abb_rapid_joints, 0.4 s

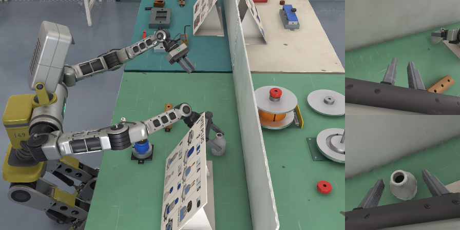R joints 98 9 -106 43 -118 58 66, 748 -162 61, 72 -24 -65, -32 -95 0, 84. L joints 84 32 -42 55 -95 74 -31, 680 212 180, 57 -59 -57, -72 -70 0, 23. Torso joints 241. Base. Camera 442 -1343 1214, 7 76 -64, 99 -11 -2
T_ROB_R: MoveAbsJ [98.2,8.9,-106.5,43.1,-117.6,58.2,65.7], vmax, fine, tool0;
T_ROB_R: g_MoveTo 84.4;
T_ROB_L: MoveAbsJ [83.7,31.7,-42.2,54.9,-94.8,73.5,-30.5], vmax, fine, tool0;
T_ROB_L: g_MoveTo 23.0;
Set_torso [241.2];
Set_base [0.0,0.0,0.0];

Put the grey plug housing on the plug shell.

T_ROB_R: MoveAbsJ [96.1,8.3,-107.1,41.9,-118.7,56.4,66.8], vmax, fine, tool0;
Set_base [-0.2,0.0,0.0];
